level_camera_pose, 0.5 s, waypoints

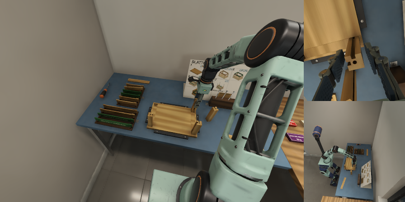R 302 585 517, 0 100 -1, 20 1 98, 46. Base. Head 12 48. Camera 694, 0 74 67, 100 0 0
R576646379500600499520501598046 B500500500 E500500

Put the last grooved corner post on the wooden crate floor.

R578631378500600500546500589057
